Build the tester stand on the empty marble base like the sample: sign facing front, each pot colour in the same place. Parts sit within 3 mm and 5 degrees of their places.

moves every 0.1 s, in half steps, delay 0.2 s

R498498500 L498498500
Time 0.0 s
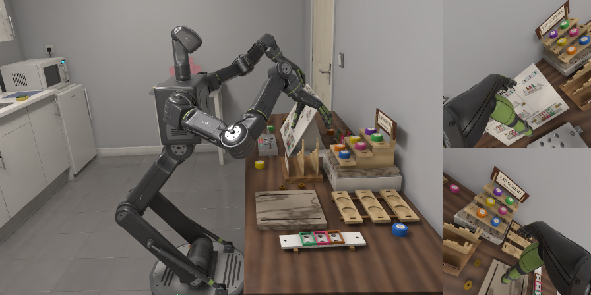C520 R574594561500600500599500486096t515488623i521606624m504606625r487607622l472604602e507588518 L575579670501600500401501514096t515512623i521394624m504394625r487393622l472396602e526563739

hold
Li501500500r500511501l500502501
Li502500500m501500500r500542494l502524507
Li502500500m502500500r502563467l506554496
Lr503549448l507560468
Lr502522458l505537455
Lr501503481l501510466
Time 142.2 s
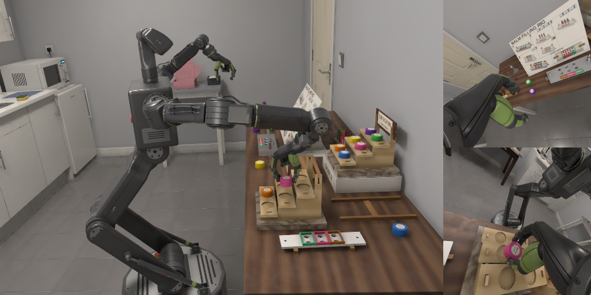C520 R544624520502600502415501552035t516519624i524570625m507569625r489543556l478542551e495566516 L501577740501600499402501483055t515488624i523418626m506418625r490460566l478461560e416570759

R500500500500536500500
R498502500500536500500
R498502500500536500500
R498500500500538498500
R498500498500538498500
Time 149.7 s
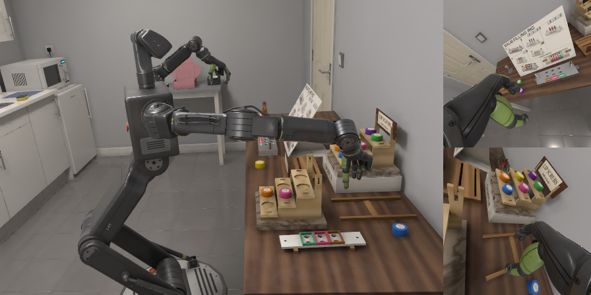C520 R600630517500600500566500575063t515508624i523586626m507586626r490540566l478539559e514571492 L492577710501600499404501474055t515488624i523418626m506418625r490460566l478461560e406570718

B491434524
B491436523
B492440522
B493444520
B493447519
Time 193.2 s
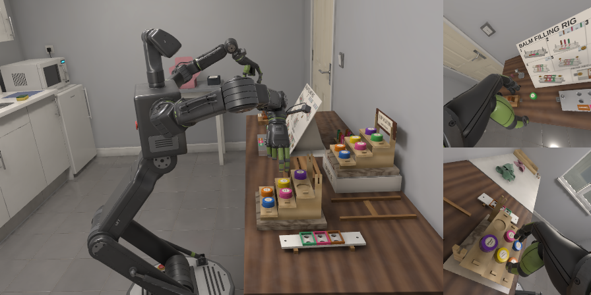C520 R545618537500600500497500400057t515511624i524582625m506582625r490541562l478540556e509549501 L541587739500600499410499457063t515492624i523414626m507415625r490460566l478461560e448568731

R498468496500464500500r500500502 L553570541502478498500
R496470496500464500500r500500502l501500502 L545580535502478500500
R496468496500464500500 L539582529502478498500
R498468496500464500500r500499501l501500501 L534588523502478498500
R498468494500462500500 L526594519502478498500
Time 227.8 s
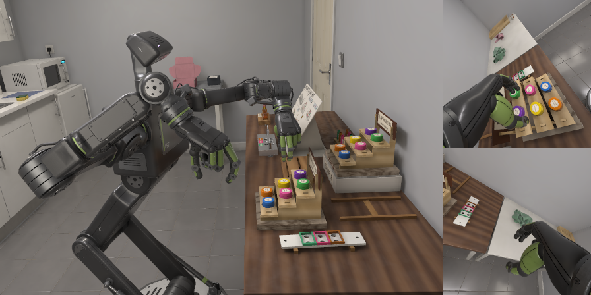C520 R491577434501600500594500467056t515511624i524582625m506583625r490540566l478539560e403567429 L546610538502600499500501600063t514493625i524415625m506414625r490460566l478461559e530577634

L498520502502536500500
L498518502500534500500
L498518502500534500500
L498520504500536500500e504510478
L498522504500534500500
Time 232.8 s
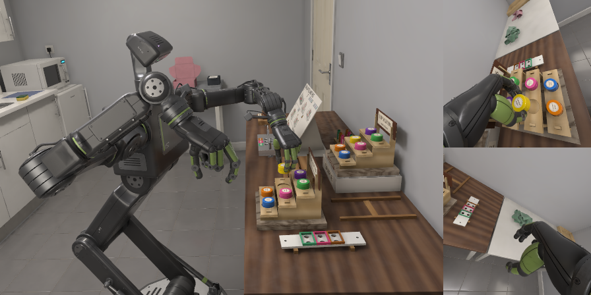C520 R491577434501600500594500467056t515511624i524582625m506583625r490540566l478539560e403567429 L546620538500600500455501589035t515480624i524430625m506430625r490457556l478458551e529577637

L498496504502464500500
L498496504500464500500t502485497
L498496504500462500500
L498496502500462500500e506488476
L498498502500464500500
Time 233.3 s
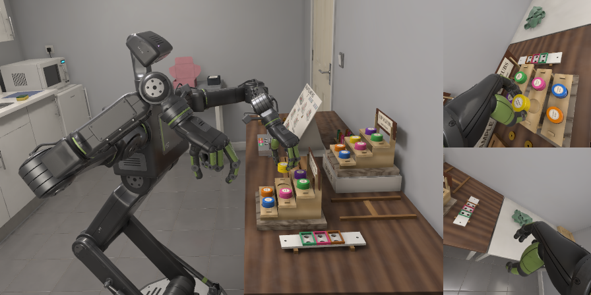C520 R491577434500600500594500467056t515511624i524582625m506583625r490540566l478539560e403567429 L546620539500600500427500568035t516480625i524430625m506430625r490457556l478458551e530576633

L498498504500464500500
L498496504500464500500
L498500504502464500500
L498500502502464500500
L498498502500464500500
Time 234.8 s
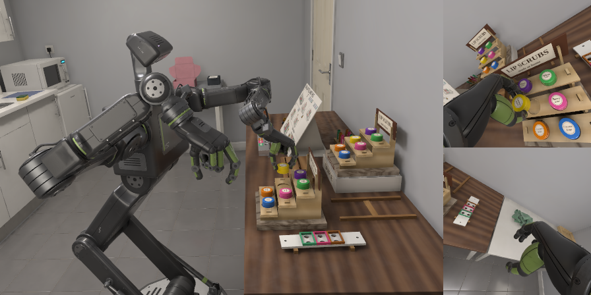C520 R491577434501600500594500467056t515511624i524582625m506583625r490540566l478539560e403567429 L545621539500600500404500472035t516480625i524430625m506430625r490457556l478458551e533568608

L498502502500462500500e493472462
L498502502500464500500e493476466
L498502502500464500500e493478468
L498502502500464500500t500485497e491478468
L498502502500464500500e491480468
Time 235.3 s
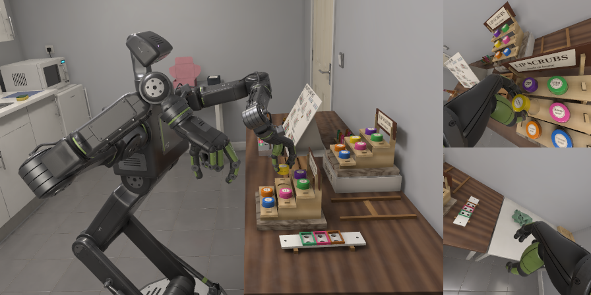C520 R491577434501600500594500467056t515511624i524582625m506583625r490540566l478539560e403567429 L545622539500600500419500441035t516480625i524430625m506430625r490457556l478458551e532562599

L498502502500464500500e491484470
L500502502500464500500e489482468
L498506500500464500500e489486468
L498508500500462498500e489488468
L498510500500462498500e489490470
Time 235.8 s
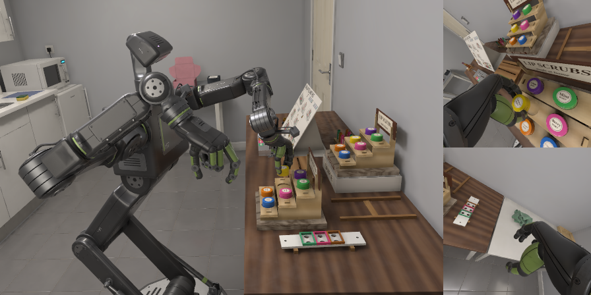C520 R491577434500600500594500467056t515511624i524582625m506583625r490540566l478539560e403567429 L545623538500600500444500417035t516480625i524430625m506430625r490457556l478458551e529557591

L500514502500464500500e493502472
L498516500500466500500e493506474
L498516500498466500500e493504474
L498514500498468500500e494506480
L498514502500476500500
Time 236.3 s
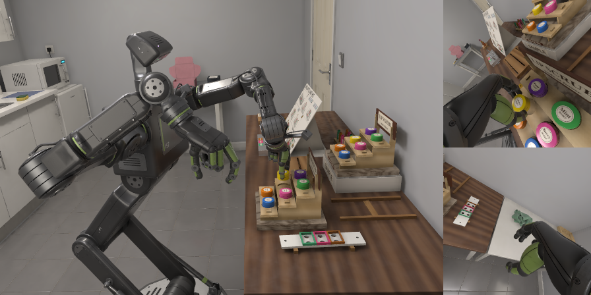C520 R491577434500600500594500467056t515511624i524582625m506583625r490540566l478539560e403567429 L545628538500600500475500403035t516480625i524430625m506430625r490457556l478458551e527556584

L498516502500486500500
L500510502500494498500
hold
L498498504500500500500
hold
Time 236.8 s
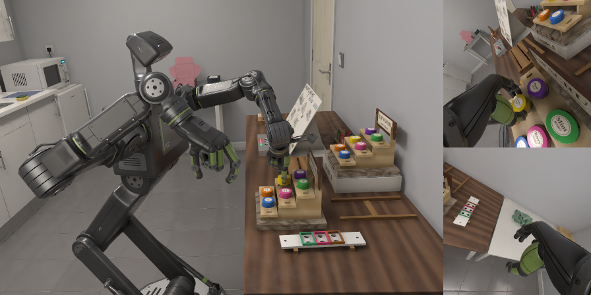C520 R491577434501600500594500467056t515511624i524582625m506583625r490540566l478539560e403567429 L545631538501600500487500401035t516480625i524430625m506430625r490457556l478458551e527559582

hold
L498502502
L500506502498502500500
L500508502498504502500
L498508504
L498506504
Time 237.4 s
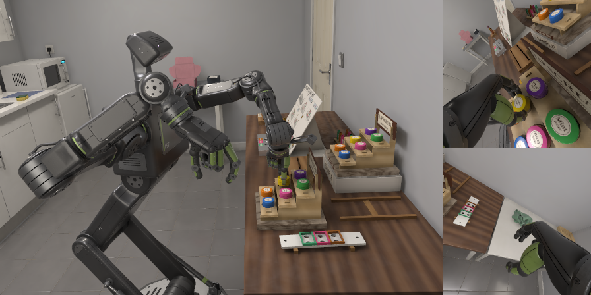C520 R491577434501600500594500467056t515511624i524582625m506583625r490540566l478539560e403567429 L545632538500600500486500401035t516480625i524430625m506430625r490457556l478458551e527560582

L500506504
L500506502
L498506502
L498504502
L498502502
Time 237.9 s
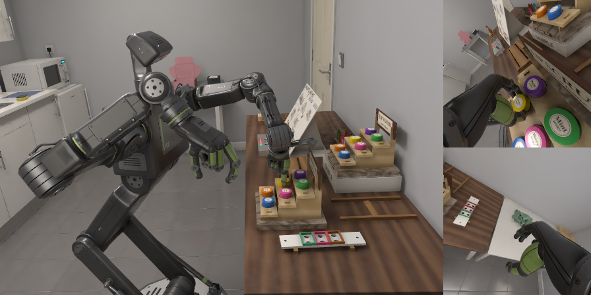C520 R491577434501600500594500467056t515511624i524582625m506583625r490540566l478539560e403567429 L545635538500600500486499401035t516480625i524430625m506430625r490457556l478458551e527561582

hold
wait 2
Lt500492499i500504499m500504499
Lt499500500i500501500m500501500
Lt500502500i500498500m500498500
Lt500504500i500496500m500496500
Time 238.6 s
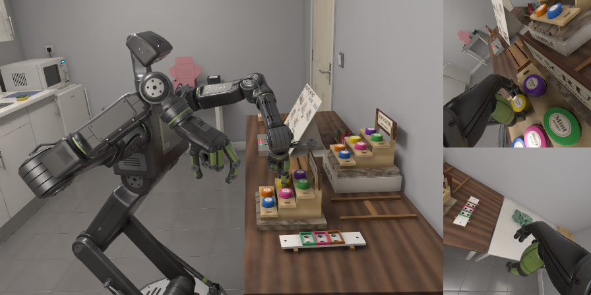C520 R491577434501600500594500467056t515511624i524582625m506583625r490540566l478539560e403567429 L545635538500600500486499401035t516481625i524430625m506430625r490457556l478458551e527561582

Lt500509500i500488500m500488500r500501502l500501501
Lt500508500i500489500m500489500r500503503l500501504
L500500504t500504500r500501505l500501503
Lm500498500r500501503l501501505
Lt500499500r500500502
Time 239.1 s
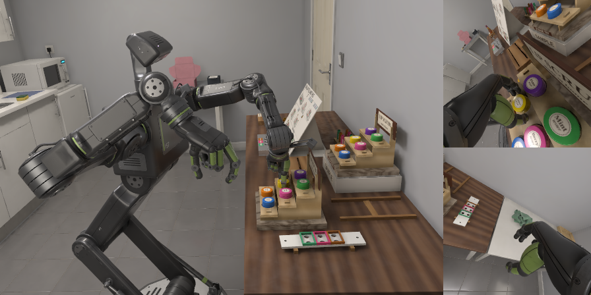C520 R491577434501600500594500467056t515511624i524582625m506583625r490540566l478539560e403567429 L545635538500600500486499401056t515490625i524419626m506418626r490459558l478459554e527561582

L498498502r500501505l501501504
L498486502
L498468502r500501503
L498446502r500500502
L498426504e484444498
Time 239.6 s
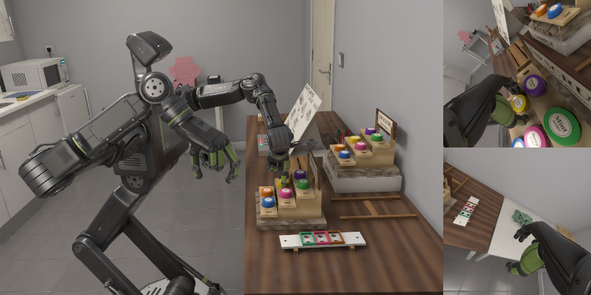C520 R491577434500600500594500467056t515511624i524582625m506583625r490540566l478539560e403567429 L545634538500600500486499401057t515489625i524417625m506417626r490460565l479461559e527560583

L492416506e476428500
L486410506e470424499
L476412510e470428505
L462418515e466428509
L450434519e468436515
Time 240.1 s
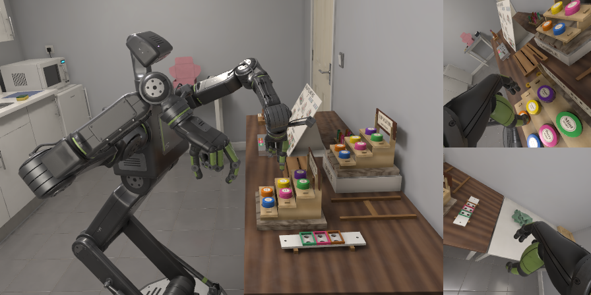C520 R491577434501600500594500467056t515511624i524582625m506583625r490540566l478539560e403567429 L543613538500600499486499401057t515489625i524417625m506417626r490460566l479461559e521542584

L440454523e466442513
L446480521e470456507
L464502515
L480510508
L492506504
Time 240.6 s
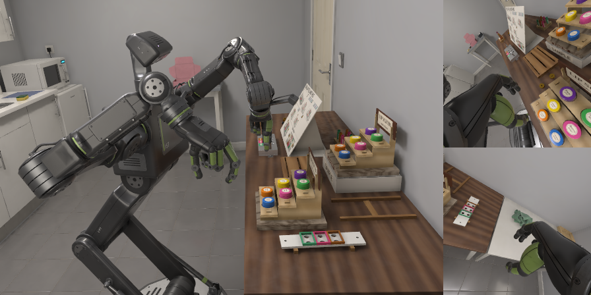C520 R491577434501600500594500467056t515511624i524582625m506583625r490540566l478539560e403567429 L530601543500600500485500401057t515489625i524417625m506417626r490460566l479461559e513528588

hold
hold
hold
hold
hold
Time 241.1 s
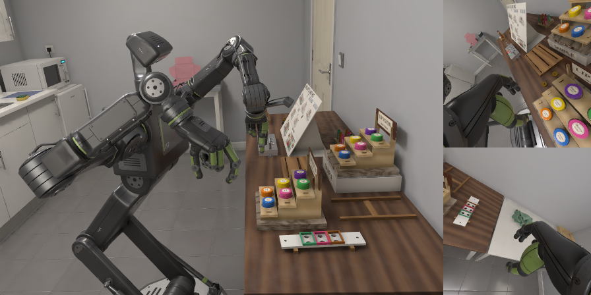C520 R491577434500600500594500467056t515511624i524582625m506583625r490540566l478539560e403567429 L528603543500600500486500401057t515489625i524417625m506417626r490460566l479461559e514529588

hold
hold
hold
hold
hold
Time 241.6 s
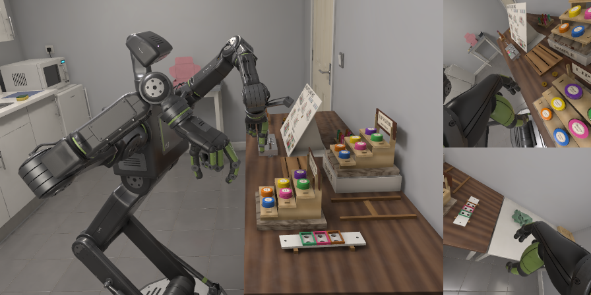C520 R491577434501600500594500467056t515511624i524582625m506583625r490540566l478539560e403567429 L528603543500600500485500401057t515489625i524417625m506417626r490460566l479461559e514529588

hold
hold
hold
hold
hold
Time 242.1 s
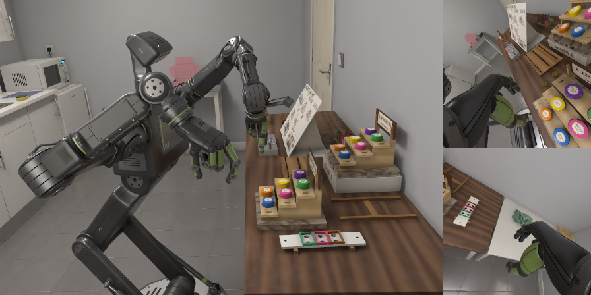C520 R491577434501600500594500467056t515511624i524582625m506583625r490540566l478539560e403567429 L528603543500600500486500401057t515489625i524417625m506417626r490460566l479461559e514529588

done
